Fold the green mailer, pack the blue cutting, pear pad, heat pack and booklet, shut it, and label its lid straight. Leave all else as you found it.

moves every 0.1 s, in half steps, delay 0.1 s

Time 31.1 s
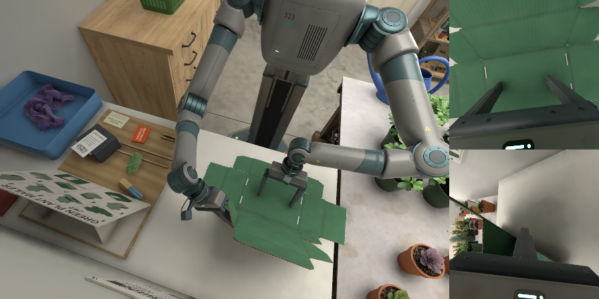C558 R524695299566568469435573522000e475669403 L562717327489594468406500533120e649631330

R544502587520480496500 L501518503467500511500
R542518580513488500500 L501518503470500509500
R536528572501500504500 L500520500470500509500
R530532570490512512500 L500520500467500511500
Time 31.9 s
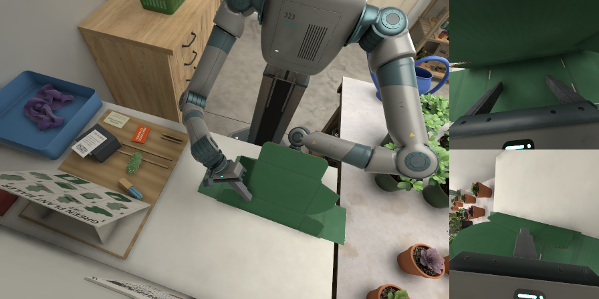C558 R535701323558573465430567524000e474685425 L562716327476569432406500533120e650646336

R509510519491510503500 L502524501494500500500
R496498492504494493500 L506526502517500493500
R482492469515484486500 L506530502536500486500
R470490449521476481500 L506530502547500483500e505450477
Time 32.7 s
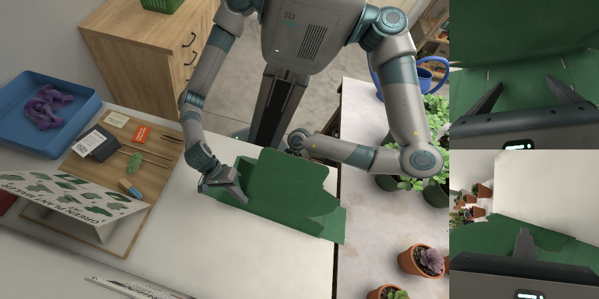C558 R528703316567570476434571522000e472676412 L561716326482584449406500533120e649635332

R423554480502496492500 L508526507550500482500
R416560501495504496500 L510524507550500482500e481468486
R417562511494508500500 L510520509547500483500e478476489
R433562521497506503500 L510518509533500487500e485486493
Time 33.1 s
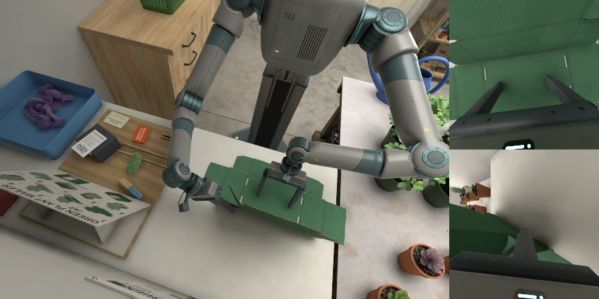C558 R516709311572566478437575521000e469673411 L561717326491597476406500533120e647628329

R465544516 L508518509519498493500e494498498
R491506503496502501500
hold
hold
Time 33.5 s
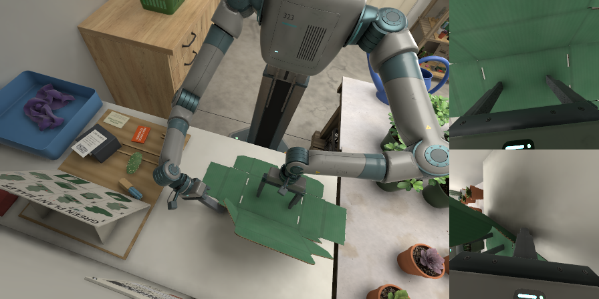C558 R510716313571566476437575522000e468675415 L561718326495599486406500533120e646627328

hold
R500500500
R503496503499500502500
R509484519491498508500 L508516509512500495500
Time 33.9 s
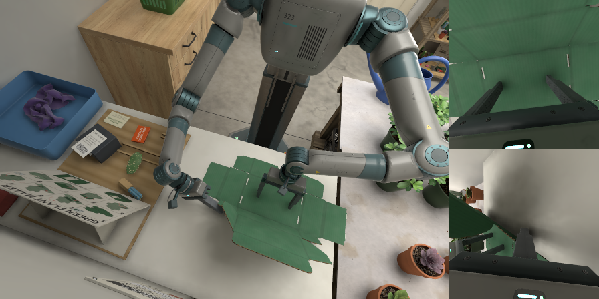C558 R509716313571566475437575522000e468675415 L561718326495599486406500533120e646626328

R517468539481496513500 L508518507523500493500
R526460550473494519500 L508518507531498489500
R532460550468492521500 L507520504533498489500
R543464543466492523500 L508518502533498489500
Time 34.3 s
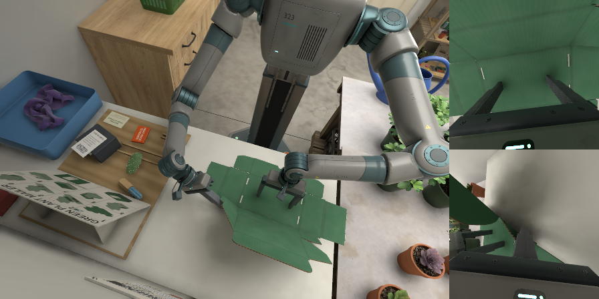C558 R512711319565569470431571512000e465680425 L561718326499600498406500533120e643626328

R552468533465490525500 L508518502530498491500
R560476523466490527500 L508520502521498492500
R566482510466490527500 L508520502
R568490496468490528500
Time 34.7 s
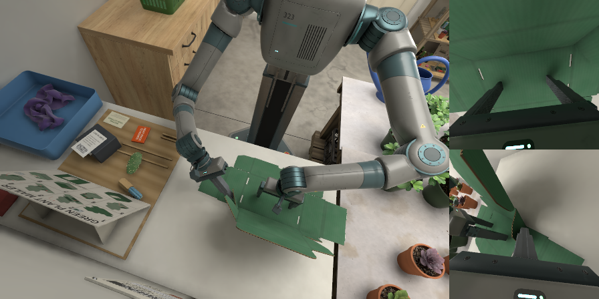C558 R520706325556572458420560495000e465683432 L561718326505599514406500533120e639626327

R568496484471490526500
R565504466476492522500
R560514456484494516500
R541514463
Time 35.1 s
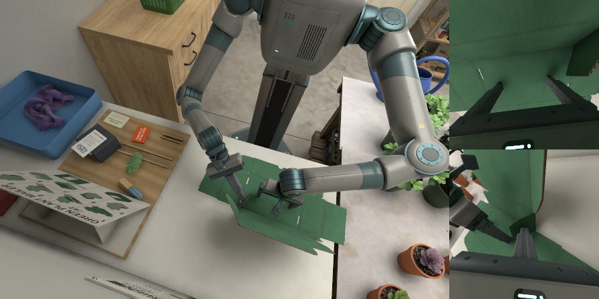C558 R531706321548572449413545482000e471686429 L561718326505599514406500533120e639626327

R518504483
R478476516504502495500
R448450546510502488500
R443448566512492495500
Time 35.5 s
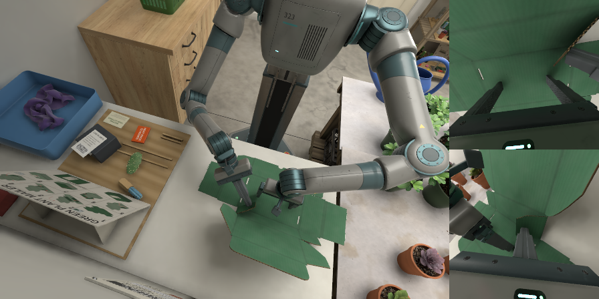C558 R533705320547572449412544482000e470685429 L561718326505599514406500533120e639626327

R461462571508480509500
R487482569504470522500
R502494566499466529500
R510502562498462533500
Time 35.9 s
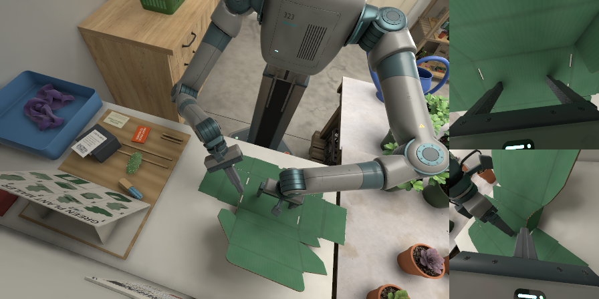C558 R527699331548576457412541474000e461680431 L561718326505599514406500533120e639626327

R510504560496462532500
R510506560498462533500
R510504560498462533500
R512506561498462533500
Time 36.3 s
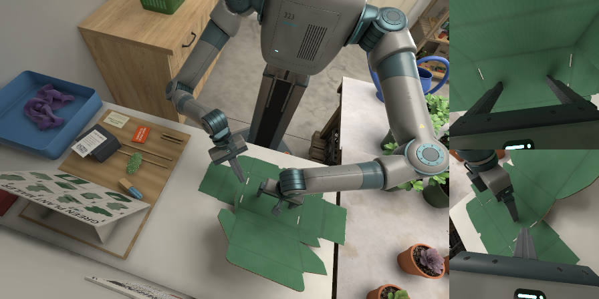C558 R528700342541584465414523454000e457676429 L561718326505599514406500533120e639626327

R514506561498462533500
R522512562500462532500
R531518562503460530500
R543528562507460530500
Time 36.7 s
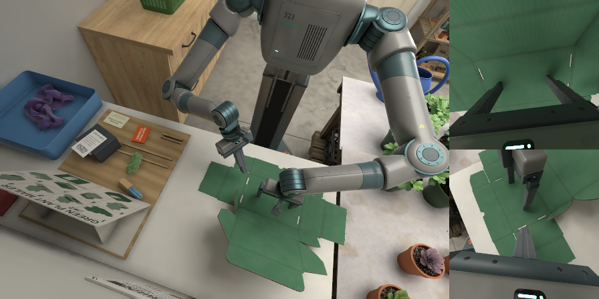C558 R531702352531591472423506436000e456674426 L561718326505599514406500533120e639626327

R552536562512460529500
R560538563514462530500
R562540564516462528500e543484432
R564540562516462528500e539466418
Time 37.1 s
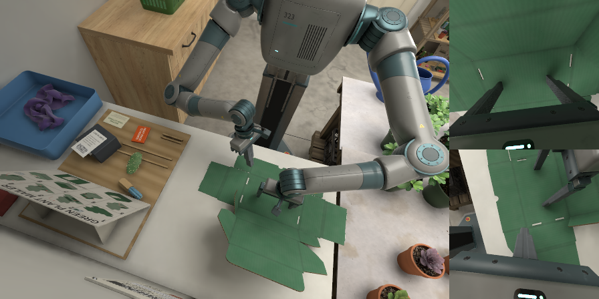C558 R540708363521596483440499420000e463673417 L561718326505599514406500533120e639626327

R562542562516460528500e538450407
R560542561516460528500e547446404
R557538560517464526500e554448408
R539526542513474519500e542462434
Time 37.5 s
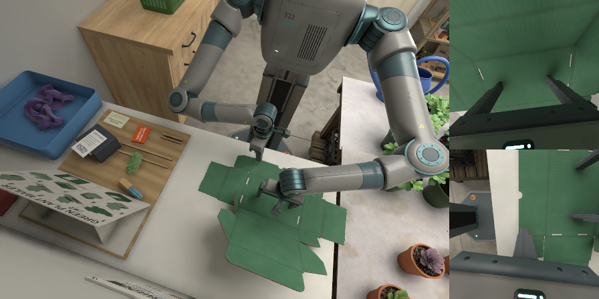C558 R551715373506600495460498408000e470665402 L561718326505599514406500533120e639626327

R520512523e523478465
Re506492487
hold
hold
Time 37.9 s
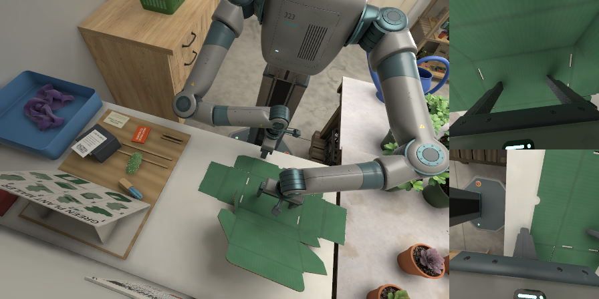C558 R554717377500600500468500405000e473662397 L561718326505599514406500533120e639626327

hold
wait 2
R503502499
hold
R503502499
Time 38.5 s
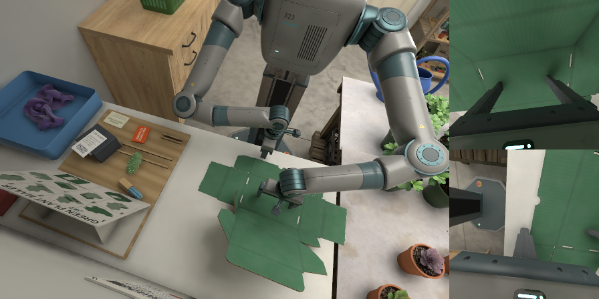C558 R554717377501600500468500405000e473663397 L561718326505599514406500533120e639626327

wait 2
R501504496
R500508494499502502500
R498508485
R496504480
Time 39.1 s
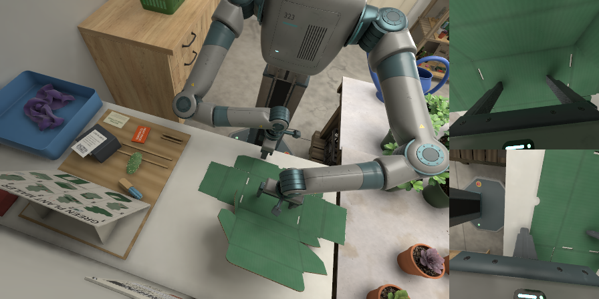C558 R555718376500600500467500405000e474663397 L561718326505599514406500533120e639626327

R495500482
R495496488498500499500
R497482489e490474484
R497466489e488452471
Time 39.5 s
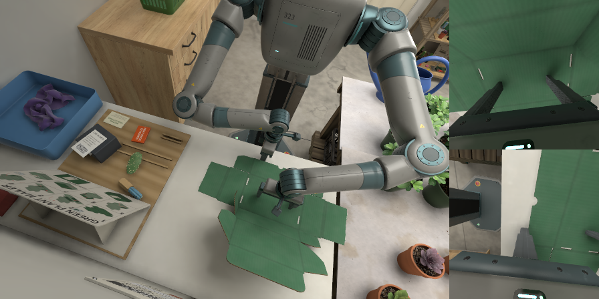C558 R554718374500600501467501405000e473662396 L562718326505599514406500533120e639626327

R497452484e490446465
R496448480e491452470
R493448475e491448470
R495452477496500501500e489440467
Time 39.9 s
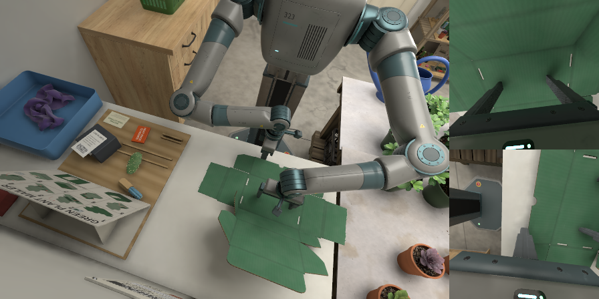C558 R554712373500600501467501405000e472653391 L562718326505599513405500533120e639626327

R502464501484500505500e498456472
R512482529472500508500e515470473
R516510543470500509500e521486479
R512536535477500507500e520502490
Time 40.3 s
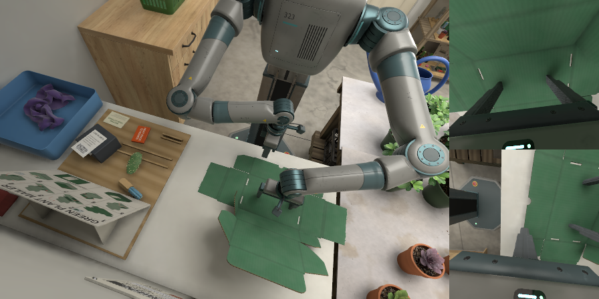C558 R554707374497600491468491406000e473647386 L562718326505599514405500533120e639626327

R505560516e511518506
R499568502495500503500
R497552497
hold
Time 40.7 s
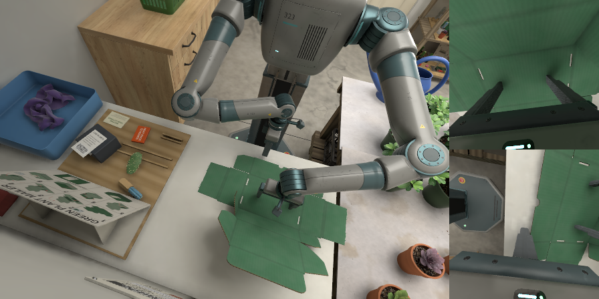C558 R555716377494598483468482407000e475651387 L562718326505599514405500533120e639626327

hold
hold
hold
R495500484
R491500470500498500500
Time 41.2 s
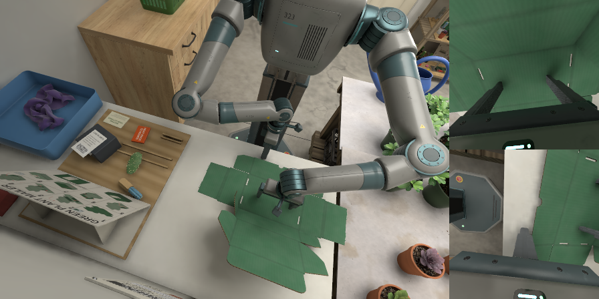C558 R555718376494598483468482407000e474651388 L562718326505599514405500533120e639626327

R488500471
R493498483
R495484490
R495470488
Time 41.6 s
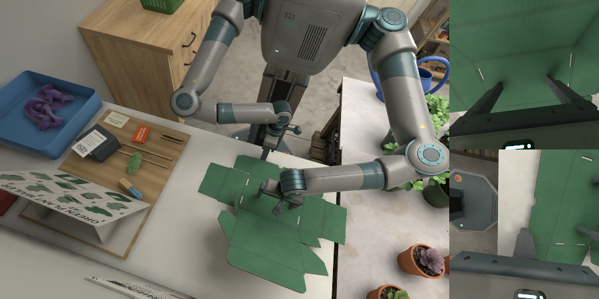C558 R554718373494599484469483407000e473649388 L562718326504599513405500532120e639626327

R493452481
R491442474
R488438465
R486440458
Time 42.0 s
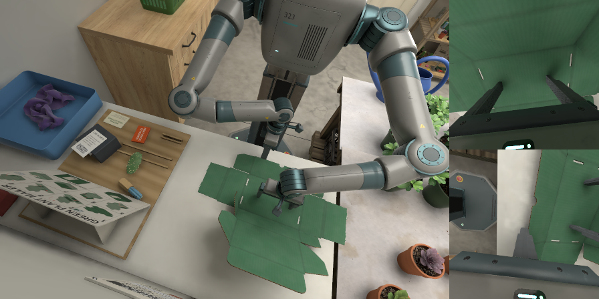C558 R553710371494599484469483406000e472644385 L562718326504599513405500532120e639626327

R483444448
R479452439496500499500
R477468428488500492500
R473484418476502482500
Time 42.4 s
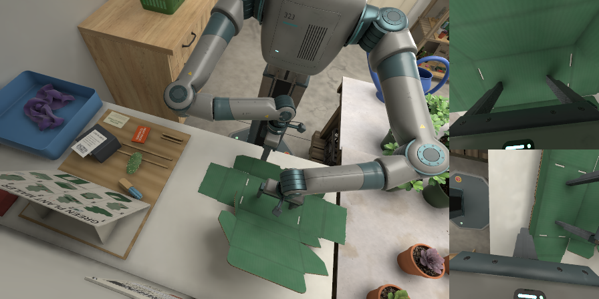C558 R550702362495598483469483407000e469638384 L562718326505599514405500532120e639626327

R471500413470502476500
R470514415470504474500
R472530422477502474500
R475538433484502478500
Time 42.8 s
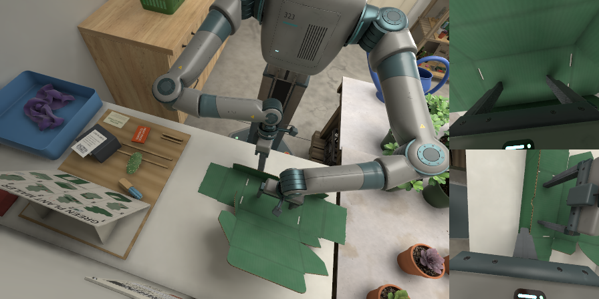C558 R546702349508595469465473410000e457640392 L562718326504599513405500532120e639626327

R483532455492502485500e471516533
R488518484495502494500e484506516
R490502532492502504500
R481494574488504511500
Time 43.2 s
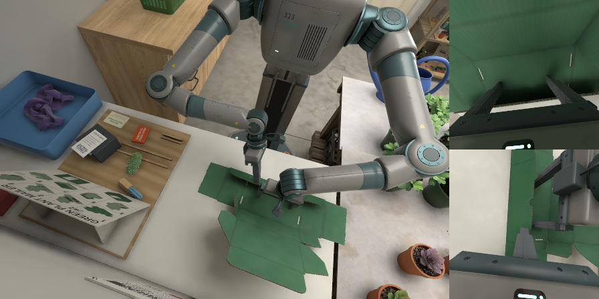C558 R543706342516592464462472412000e453642397 L562718326504599513405500532120e639626327

R464508602488506513500
R448522603488506513500
R433544594490504512500
R430552581493502510500
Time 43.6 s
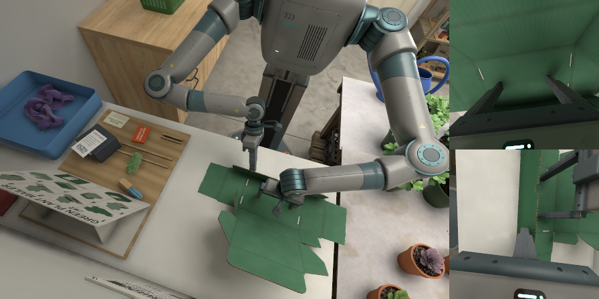C558 R537708357509590456462462415000e447647406 L562718326504599513405500532120e639626327

R449542555496502507500
R474522530
hold
hold
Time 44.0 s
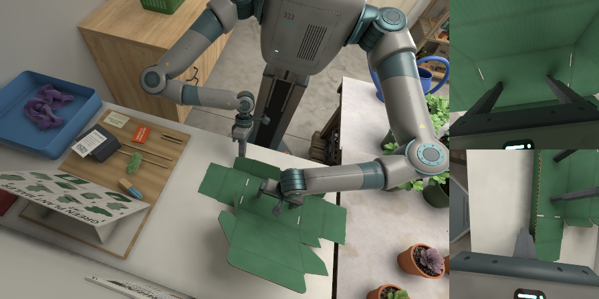C558 R529714366505588454463459417000e443650414 L562718326505599513405500532120e639626327

hold
R493488477499500497500e491478495
R488478452497500495500e482464492
R488470431497500491500
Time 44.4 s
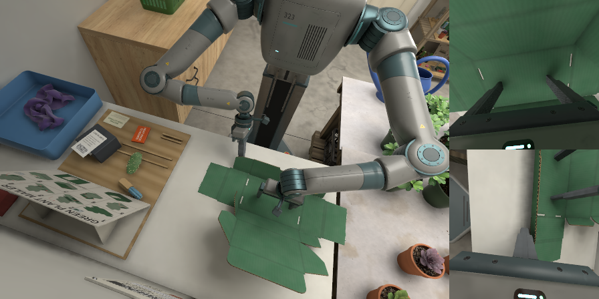C558 R528713365505588453462458417000e442647413 L562718326505599514405500532120e639626327

R499470424496500486500
R518470424494500486500
R537474430494500486500
R557482445494500486500
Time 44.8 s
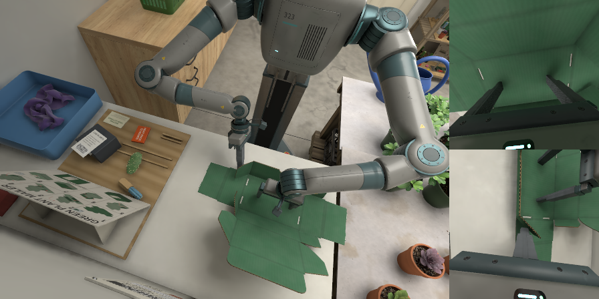C558 R528708352512587452459460418000e441643411 L562718326505599514405500532120e639626327

R572492458494500486500
R580502479495500488500
R579506496
R558506504
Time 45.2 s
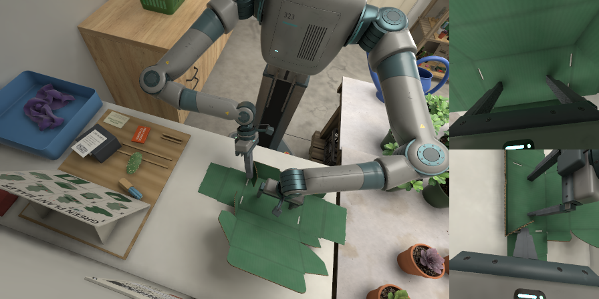C558 R540707346518584449457461419000e449648405 L562718326505599514405500532120e639626327

R524500503e514504488
R470478503501500503500
R428454502503500505519
R414440500514496509500
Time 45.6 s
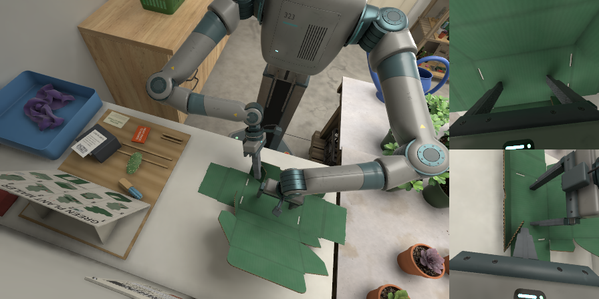C558 R542706346518584449457461419000e447645405 L562718326505599514405500532120e639626327

R429438499528494511531
R452442493541492511500
R471446493546490513524
R481450486547490511500
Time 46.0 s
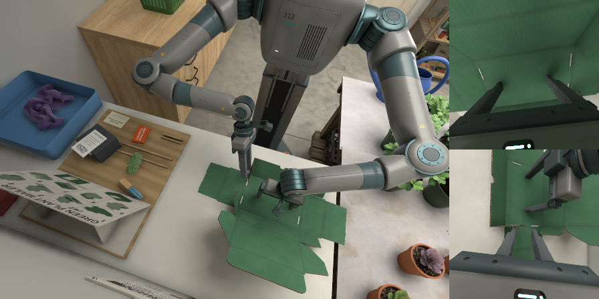C558 R530696346514592464461471412054e443630401 L562718326505599514405500532120e639626327

R484458476547490511530
R487470454549492511500
R491480430549494511535
R496490415548496509500
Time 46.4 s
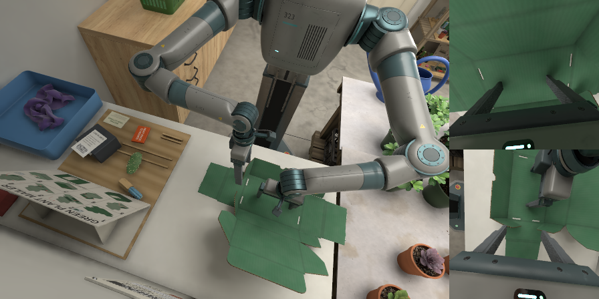C558 R527690341510599491467495406109e451619390 L562718326505599514405500532120e639626327

R497496409544498508500
R500498429532498506500
hold
R500500485
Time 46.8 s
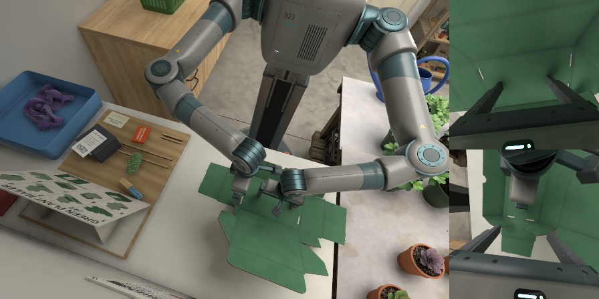C558 R527689327506599516469517406128e466617378 L562718326505599514405500532120e639626327

hold
R498500499
hold
R498506499
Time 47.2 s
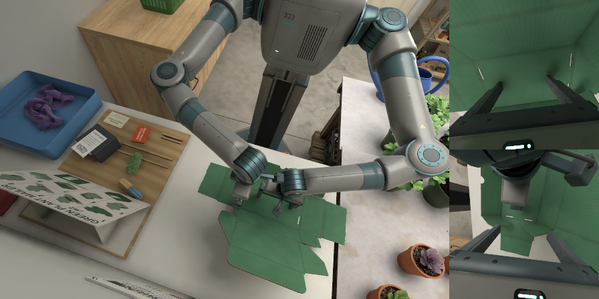C558 R526689326506598516469517406128e466617378 L562718326505599514405500532120e639626327

R498528499
R499542504
R504536514
R507516525e492506506
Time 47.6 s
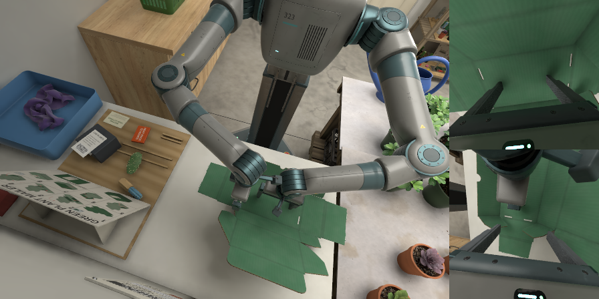C558 R526695326505598516469517406128e467620379 L562718326505599514405500532120e639626327

R511500533
R513498540500502500500
R516504549498502499500
R516512555497500501500
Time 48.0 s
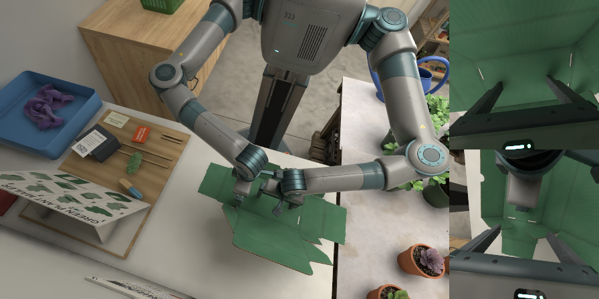C558 R528694332505599515468515406128e463619380 L562718326504599514405500532120e639626327

R517520558497500501500
R517526552497500501500
R511528537491500501500
R505528525489500503500
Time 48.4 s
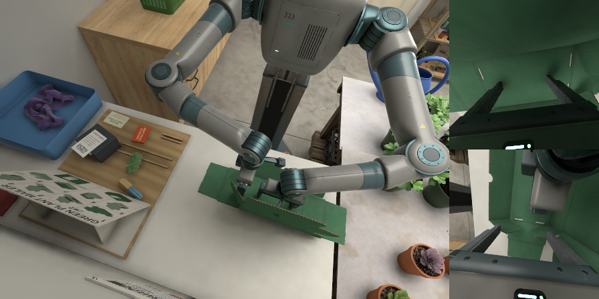C558 R531696340503600509468510406127e460621383 L562718326504599513405500532120e639626327

hold
R499518504500500500480
R498520493
R498522485500500500485
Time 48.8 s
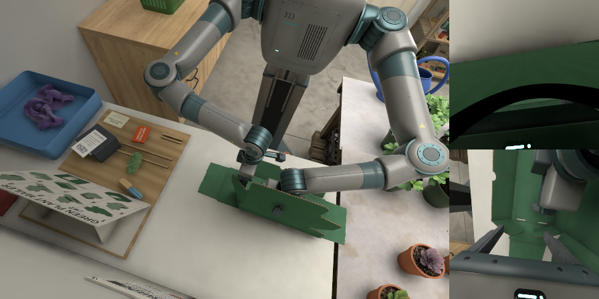C558 R531697342502600508468508406107e459622384 L562718326504599513405500532120e639626327

R498522480
R500522481498500499489
R500524479496500501500
R502524482491500501491
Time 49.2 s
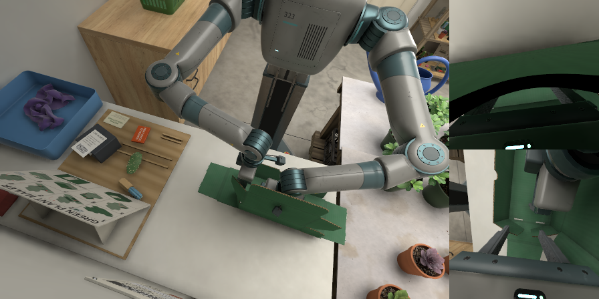C558 R530698339501600506468506406082e461622383 L562718326504599513405500532120e639626328

R502526482489498501500
R503524484487498500494
R506526487
R507522492496498499482
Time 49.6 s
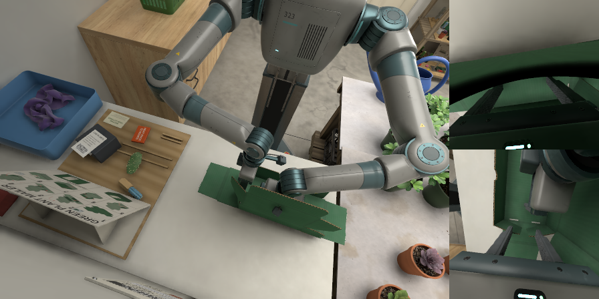C558 R530698337499600499467499406063e460622383 L562718326504599513405500532120e639626327

R509522497501498498500
R506514500 L511512506501500503476
R506514500 L522488503496498513500
L534460498488498525466
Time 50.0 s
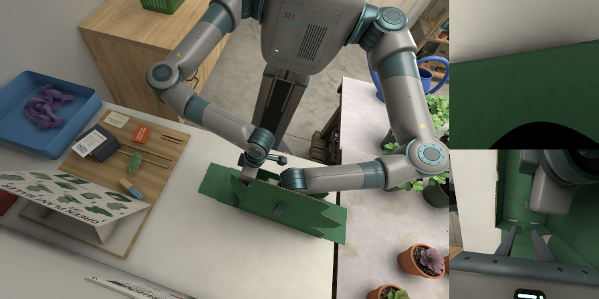C558 R531699336499600499468499405043e461622383 L562717326502599512405498533095e642626328

L547436490482496532500e627464515
L555420480475496532476
L567426469470494528500
L576432459467494523477
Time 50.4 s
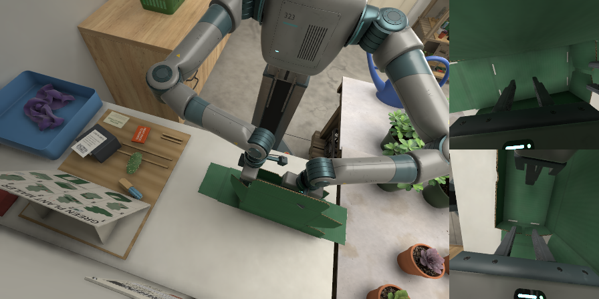C558 R531699336499600499468499405044e461622383 L571706323484599498406486531047e664620331

L582438454464492520500
L583440451464492520483
L585440445465492518500
L585446437468494515495
